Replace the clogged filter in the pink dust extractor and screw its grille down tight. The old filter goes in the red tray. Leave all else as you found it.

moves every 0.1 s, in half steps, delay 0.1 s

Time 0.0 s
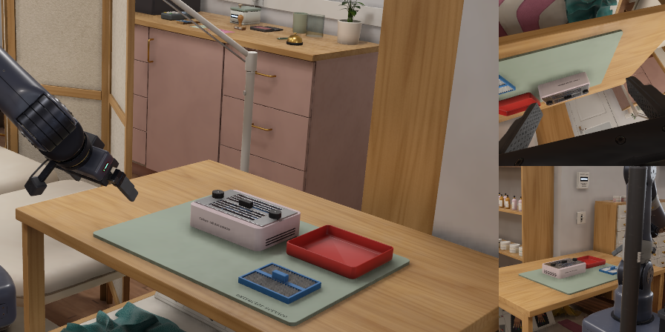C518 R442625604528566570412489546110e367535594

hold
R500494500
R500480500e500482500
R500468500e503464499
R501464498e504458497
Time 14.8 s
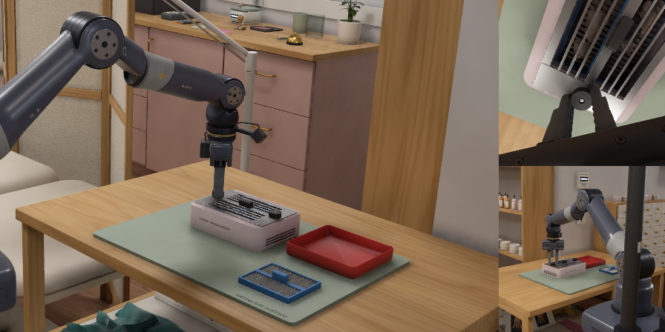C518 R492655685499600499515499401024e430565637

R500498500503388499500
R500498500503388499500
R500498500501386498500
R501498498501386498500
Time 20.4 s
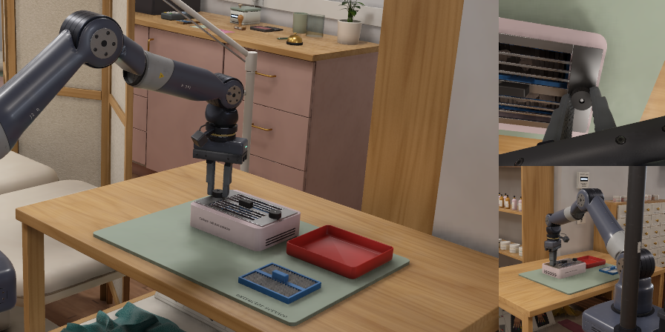C518 R492654685500600500403500522024e430565637

R499498497501390498500
R499498497501386498500
R499498497501386498500
R501498498501388498500
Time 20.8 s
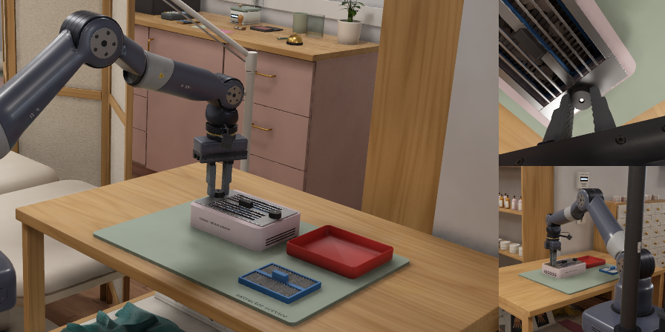C518 R492654685500600500416500445023e430565637

R501498498501388498500
R501498498501388498500
R501498498501388498500
R501498498501388498500
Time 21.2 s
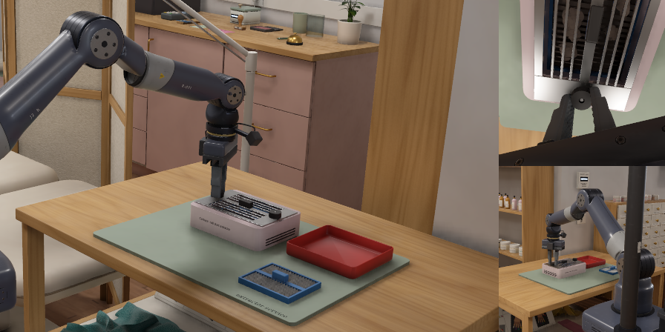C518 R492654685499600500484499401023e430565637

R501498498501386498500
R501498498502388496500
R501498498502388496500
R500498500501388498500
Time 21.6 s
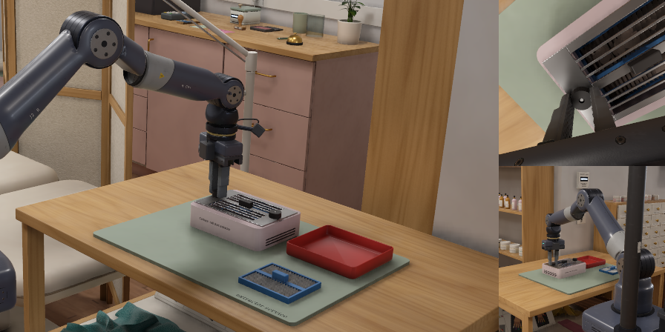C518 R492654684500600499562500422023e430565637

R500498500501388498500
R500498500501386498500
R500498500501386498500
R500498500501386498500
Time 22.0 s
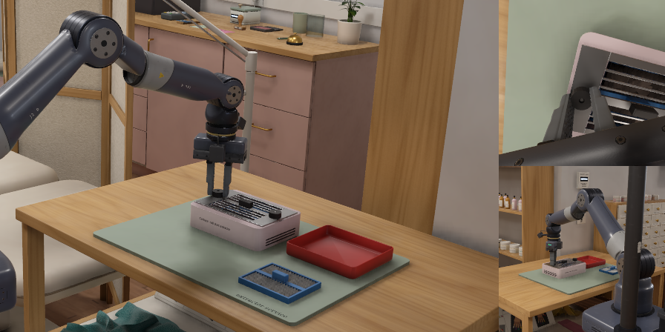C518 R492654684500600499600500494023e430565637

R500498500501386498500
R500498500501386498500
R500498500501388498500
R500496500501388498500
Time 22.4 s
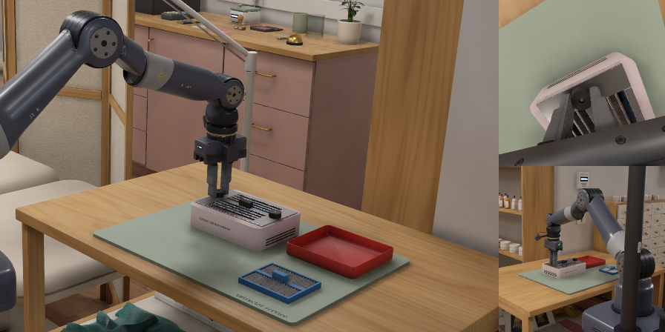C518 R492654684500600500571500570023e430565637

R500496500501386498500
R498496499501388498500
R498496499501386498500
R498496499501394498500
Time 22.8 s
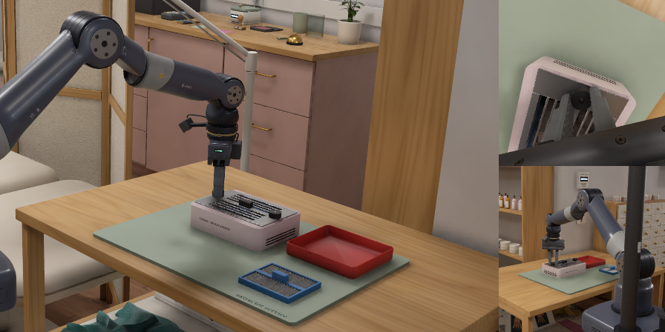C518 R492654685500600499495501600023e430565637

R498496499501434498500
hold
hold
hold
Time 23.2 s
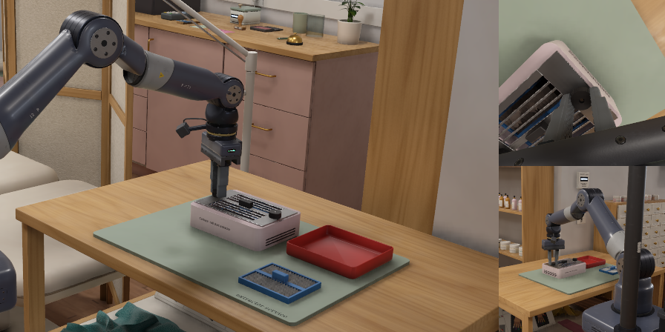C518 R492654685500600499457501590023e429565637

R499498497502546501511
R499498497502592501500
R499498497500610500500
R498498499500612500500
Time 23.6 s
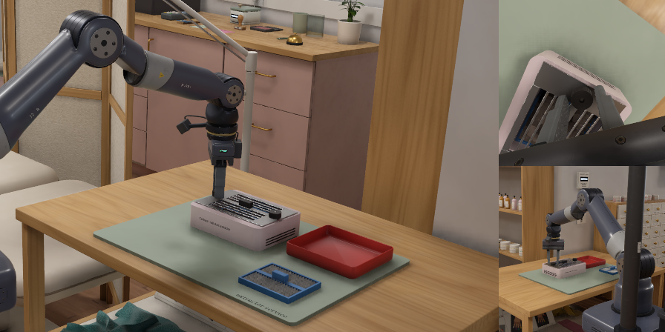C518 R492654685500600500499500600034e430565637

R498498499500614500500
R498500499502612501500
R501500498502612501500
R499498497500612500500
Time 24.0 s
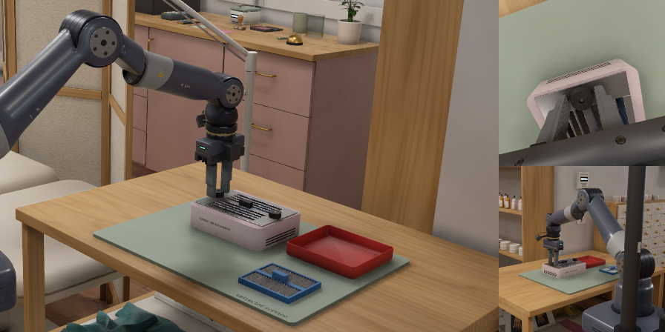C518 R492654685500600500573500568034e429565637

R499498497499614502500
R498498499499614502500
R499500497500612500500
R498498499500612500500
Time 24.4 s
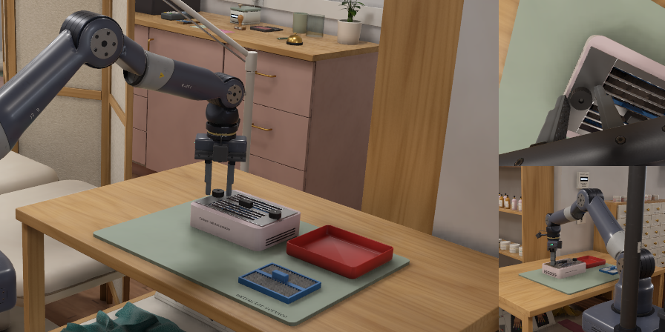C518 R492654685500600499600500490034e430565637

R498498499502612501500
R498498499502612501500
R499498497500612500500
R501498498500612500500
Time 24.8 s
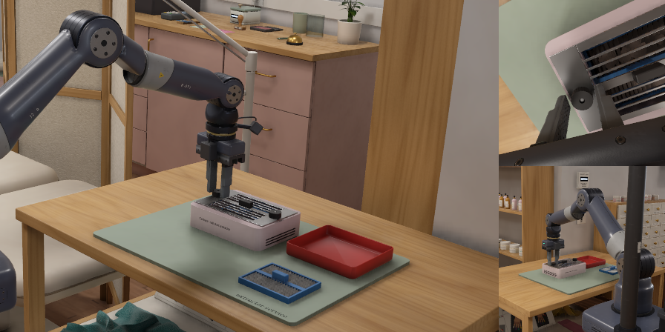C518 R492654685500600500560500420034e430565637

R501500498500612500500
R499498497502614501500
R498498499502614501500
R498498499500612500500
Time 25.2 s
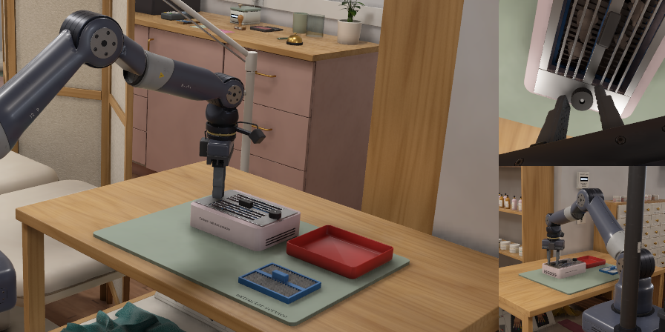C518 R492654685500600500480500402034e430565637

R498500499500612500500
R499498497502612501500
R499498497502612501500
R499498497500614500500
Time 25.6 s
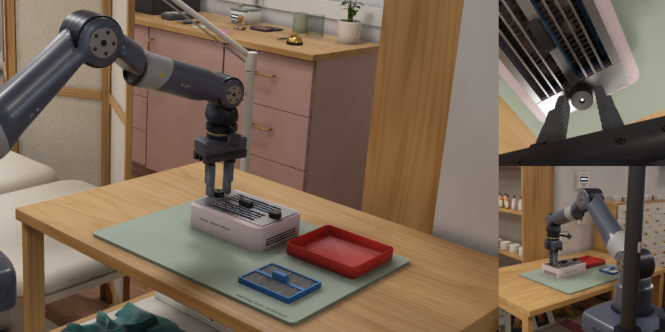C518 R492654685500600500414500449034e430565637

R498498499500612500500
R498498499502604501500
R498498499502566501500
R499498497500524500500
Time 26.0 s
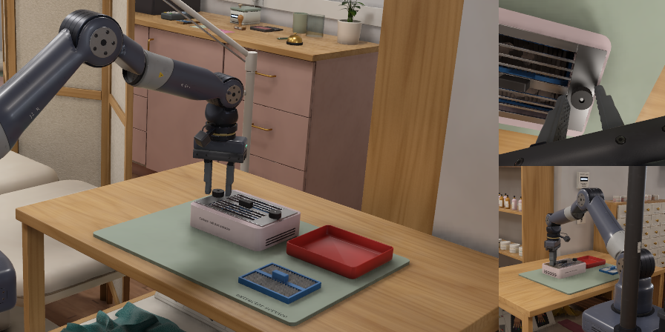C518 R492654685500600500403500524034e429565637

hold
hold
R500500500500500500466
hold
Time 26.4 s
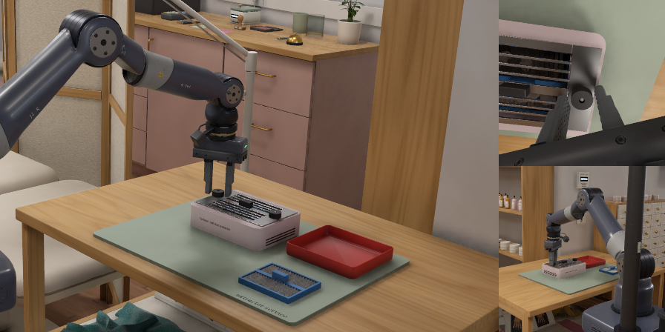C518 R492654685500600500404500528034e429564637

hold
R499498497
R499498497500492500500
R499498497500454500500
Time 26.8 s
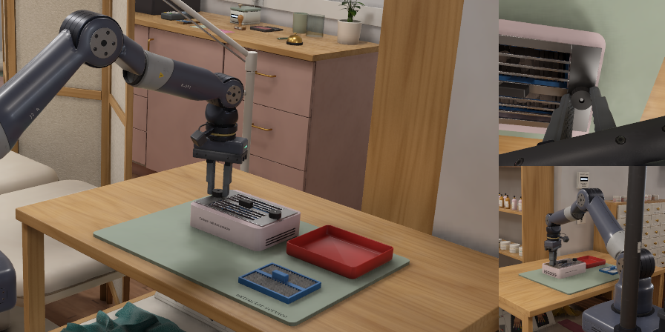C518 R492654685500600500404500528023e430565637

R499496497500412500500
R499496497500390500500
R499496497501388498500
R501496498501386498500
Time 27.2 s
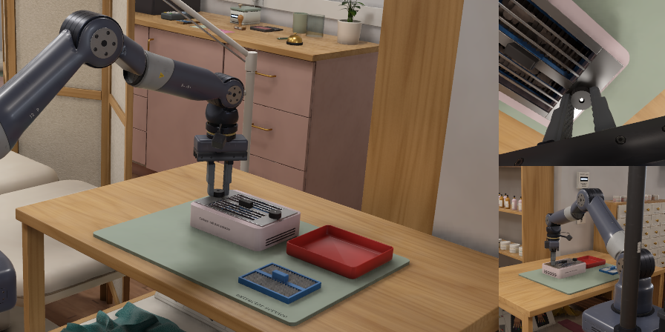C518 R492654685500600500406500465023e430565637

R501496498499386497500
R501496498501386498500
R501496498501388498500
R501496498501388498500
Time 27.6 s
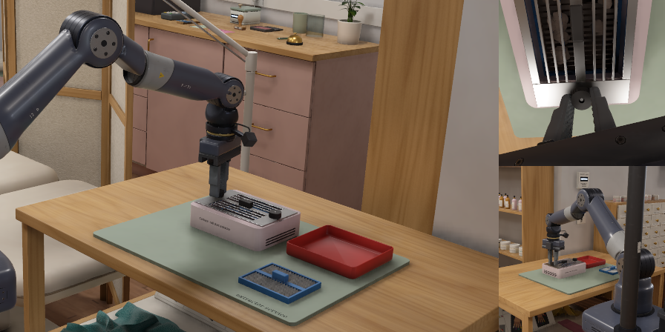C518 R492654685499600500464500407023e430565637

R501496498501388498500
R501496498501388498500
R501496498501388498500
R501496498501386498500
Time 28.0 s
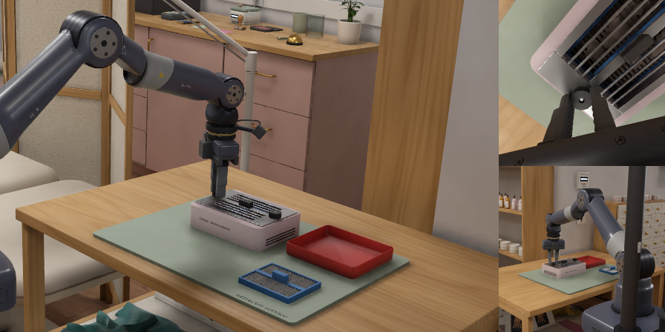C518 R492654685500600500545500411023e430565637

R501496498501388498500
R500496500501388498500
R500496500501388498500
R500494500501388498500
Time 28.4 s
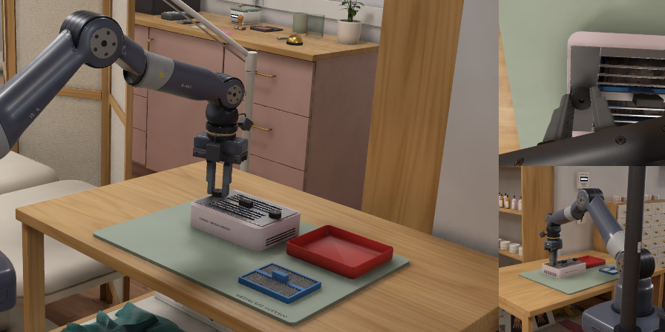C518 R492654684499600500597500474023e430565637

R500494500501388498500
R500494500501388498500
R500494500502386496500
R500494500502388496500
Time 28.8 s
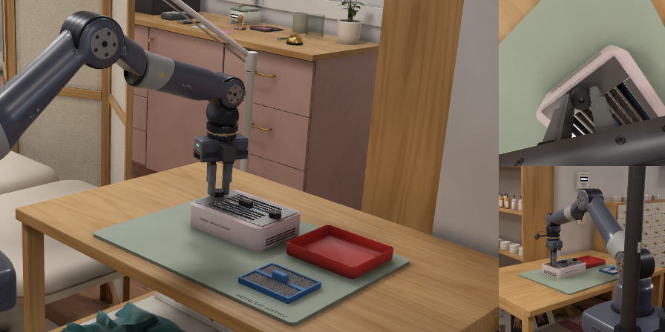C518 R492654684499600499584501554023e430565637

R500494500501386498500
R500494500501386498500
R498494499503386499500
R498494499501388498500
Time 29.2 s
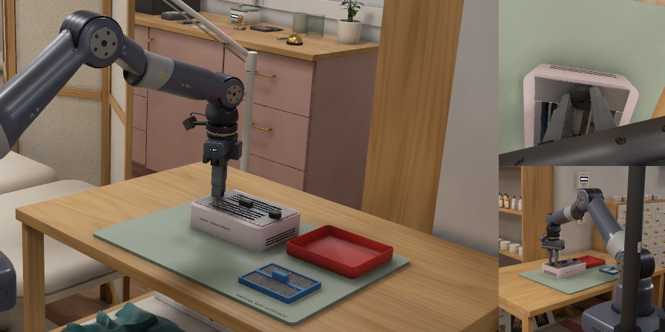C518 R492654685500600499516501599023e430565637

R498494499501396498500
R498494499500434500500
hold
R498494499502496501500
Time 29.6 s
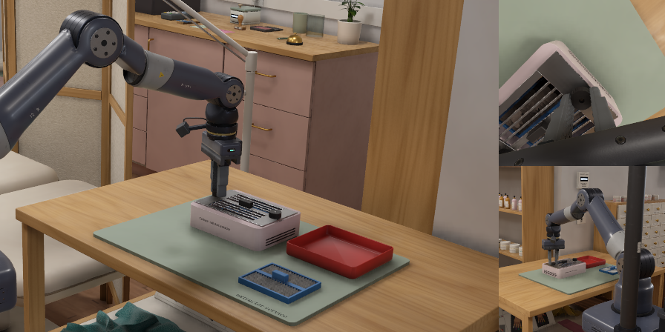C518 R492654685500600499457501590023e429565637

hold
hold
R498498499500500500500
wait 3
R499496497502546501511
R499496497502594501500
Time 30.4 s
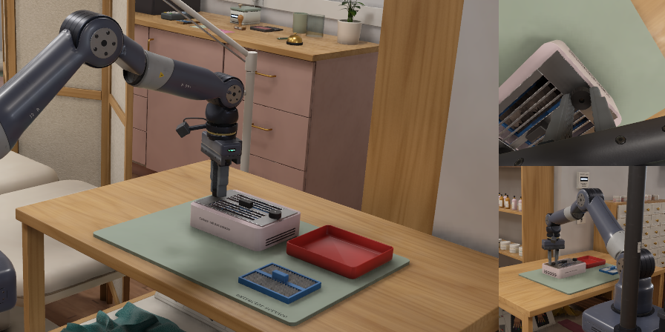C518 R492654685500600499457501590023e429565637

R499498497500612500500
R498500499500612500500
R498498499500612500500
R499498497502614501500
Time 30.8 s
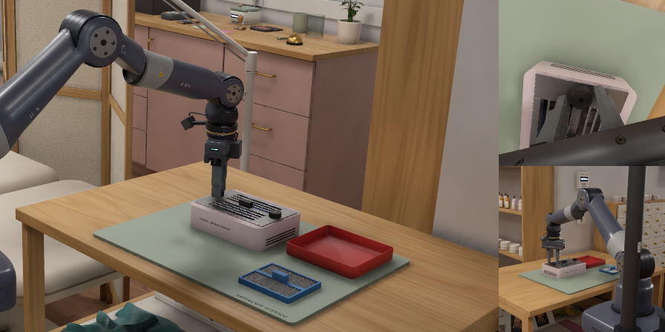C518 R492654685500600500529500596034e429564637

R499500497502614501500
R499500497501614503500
R498500499499612502500
R499500497499612502500
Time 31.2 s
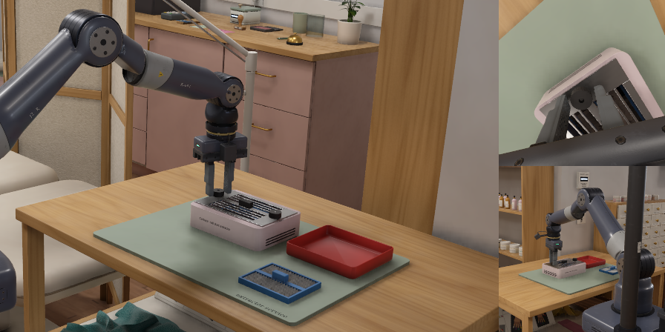C518 R492654685500600500591500541034e429565637

R498498499500612500500
R499498497500612500500
R498498499502612501500
R499500497502612501500
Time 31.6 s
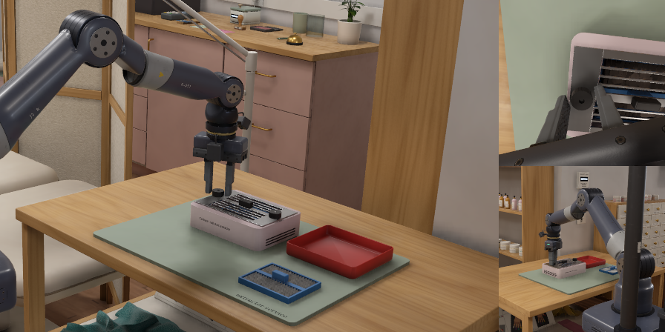C518 R492654685500600499592500460034e429565637

R499500497500612500500
R499498497500612500500
R498498499502612501500
R498498499502606501500
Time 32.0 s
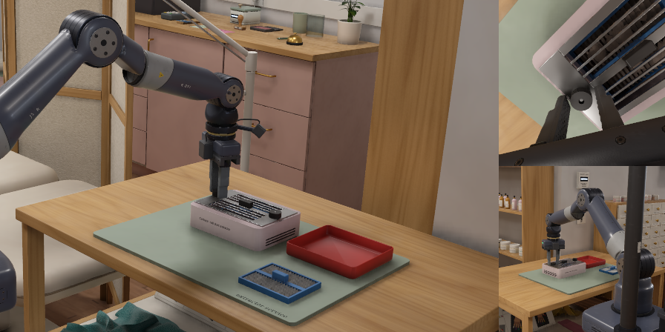C518 R492654684500600500532499405034e429565637

R498500499500566500500
R500500500500524500500
hold
R499498497
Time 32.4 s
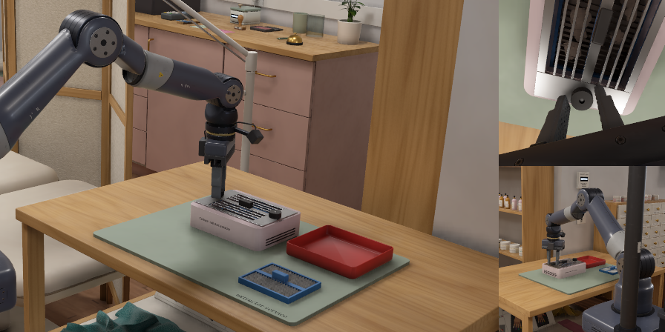C518 R492654685500600500482500402034e429565637

R499498497500500500466
hold
hold
hold
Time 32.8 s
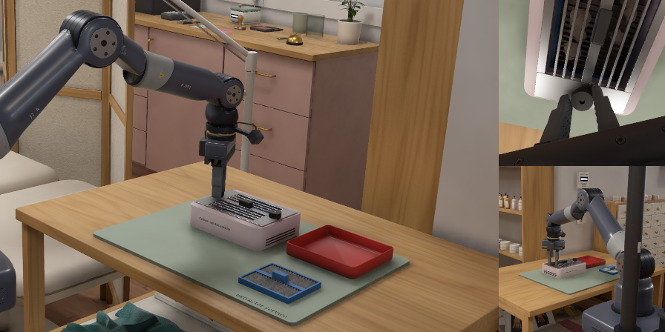C518 R492654685500600500482500402025e430565637

R498498499500492500500
R498498499500454500500
R498498499500412500500
R498498499500390500500
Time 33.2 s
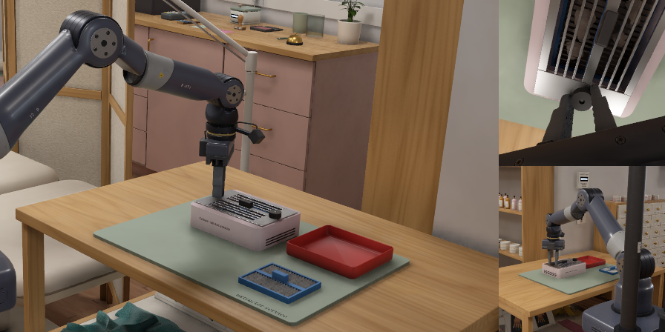C518 R492654685500600500496500400024e430565637

R499498497500388500500
R499496497500388500500
R499496497501388498500
R499496497501388498500
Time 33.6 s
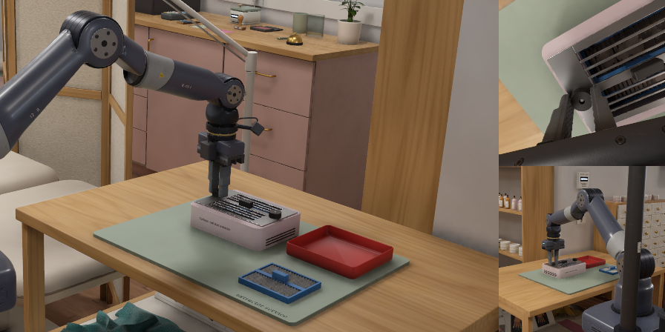C518 R492654685500600500571500429024e430565637

R499496497499386497500
R499496497499388497500
R499496497499386497500
R499496497499386497500
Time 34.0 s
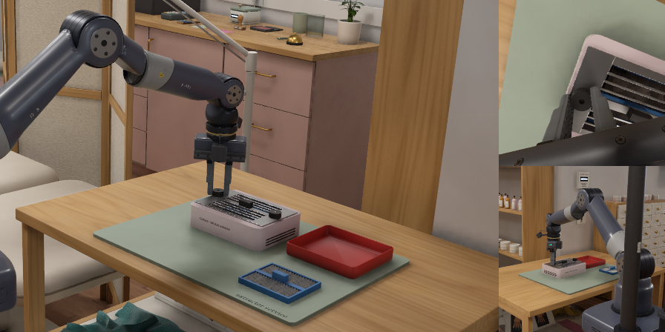C518 R492654685500600500600500505024e430565637

R499496497501388498500
R499496497501388498500
R499496497501386498500
R499496497501388498500
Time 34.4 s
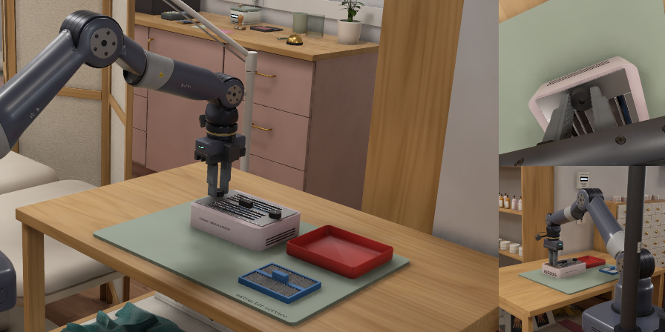C518 R492654685500600500563500577024e430565637

R499496497501388498500
R499496497501388498500
R499496497501394498500
R499498497500434500500
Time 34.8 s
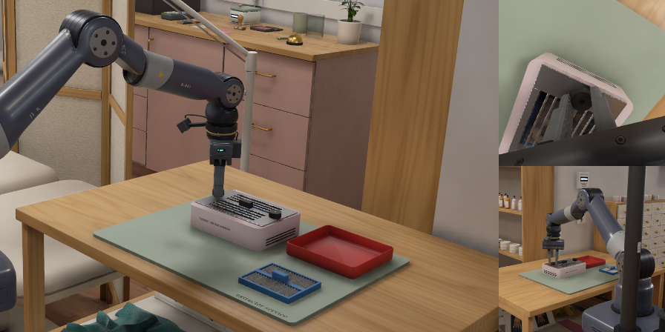C518 R492654684500600500485500599024e429564637

R499498497500476500500
hold
hold
R498490499
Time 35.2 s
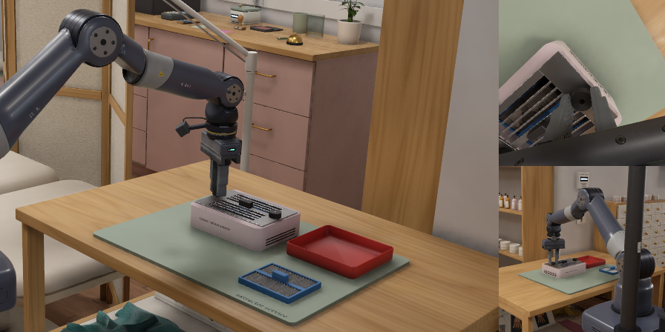C518 R492653684500600500456500590024e429564637

R498480499500502500500
R497470501500510500500
R496464503500524500500
R493470505500548500500
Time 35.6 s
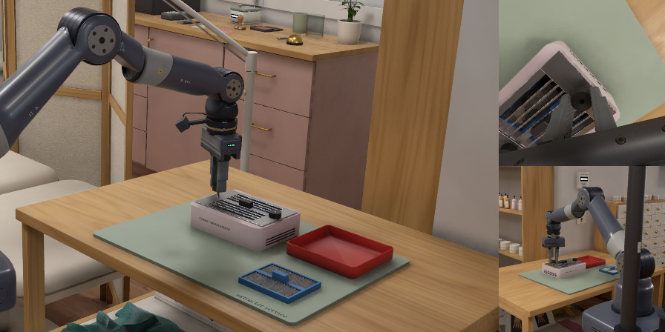C518 R491650685500600500459500591024e429563636

R486484508500570500500
R483496511500584500500
R481500514500594500500
R481502514502596501500
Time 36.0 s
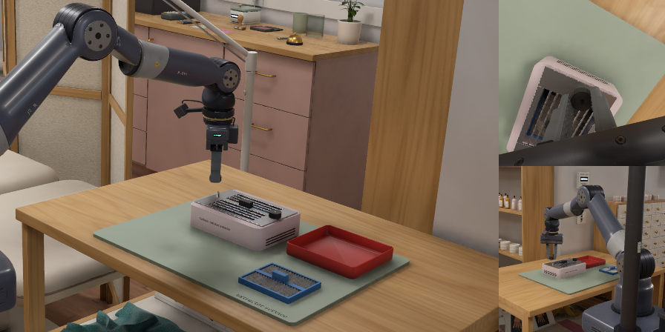C518 R489646687500600500506500600024e427561637

R478504515502596501500
R478508515501596503500
R478512515499596502500
R479516513500596500500
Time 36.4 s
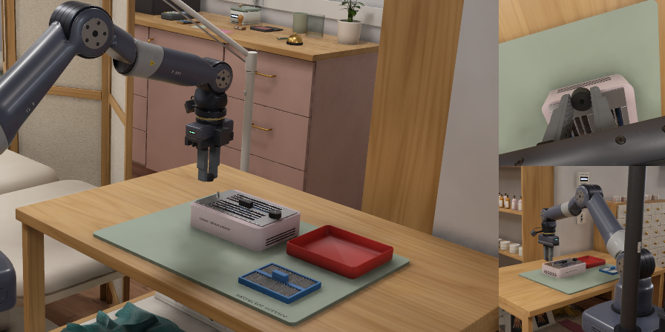C518 R485647690500600500570500572024e425561639

R480518512500596500500
R482530513502598501500
R482544513502594501500
R483558511500584500500
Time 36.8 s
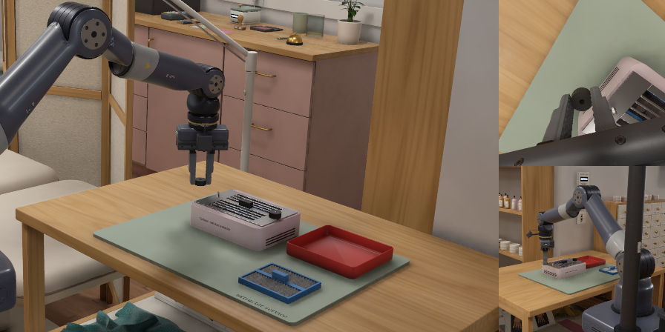C518 R481652694500600500600500508024e424562641

R485562510500570500500
R490554506500546500500
R495540502502526501500
R496524498
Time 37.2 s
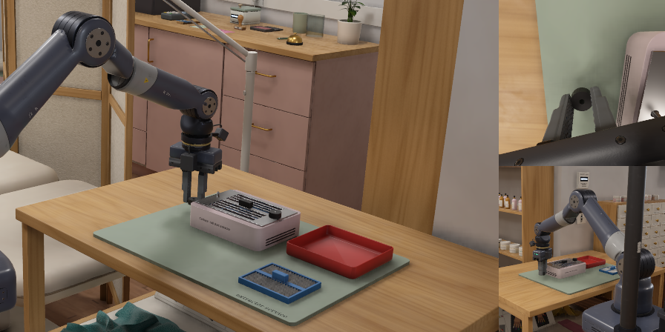C518 R478665696500600499591500458024e425567645

R499514497500502500500
hold
hold
R499498497
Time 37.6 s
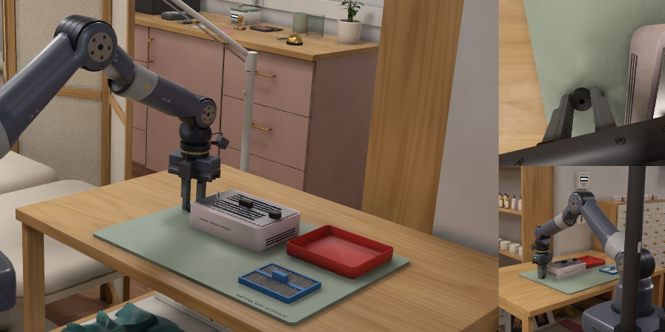C518 R478669696500600500589500454024e425568646

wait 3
R499498497500500500518
hold
hold
R500498500
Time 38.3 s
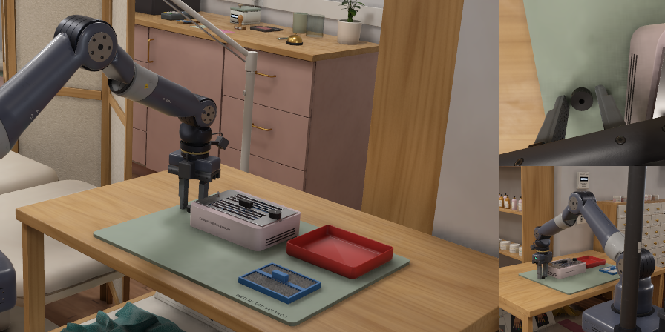C518 R478669696500600500589500454041e425568645

R500496500
R499486497
R499472497
R501454498
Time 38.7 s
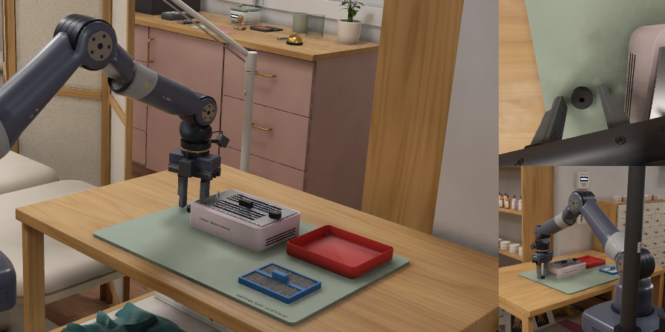C518 R478667696500600500589500454042e425568645

R504442497500508500500
R508438490500524500500
R516442484500546500500
R526448478502572501500
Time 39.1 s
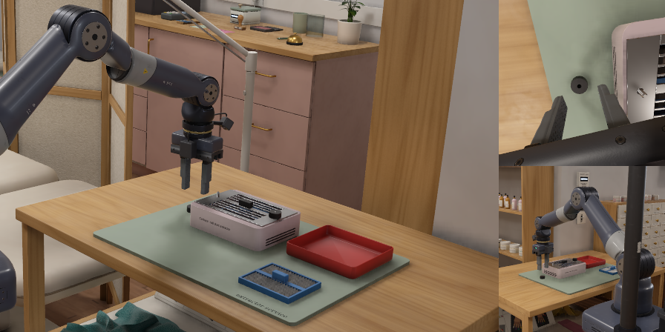C518 R479655695500600500582500443042e423563643

R532454472502590501500
R537458466499600502500
R542464461499602502500
R545476459500604500500
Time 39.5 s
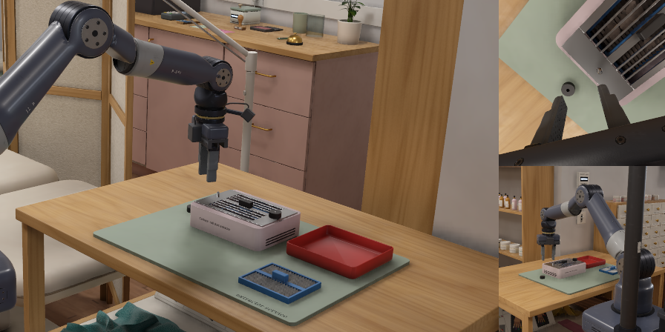C518 R486646689500600500529500404042e425561638

R549484456500604500500
R549486456500602500500
R549488456500602500500
R546490457500602500500
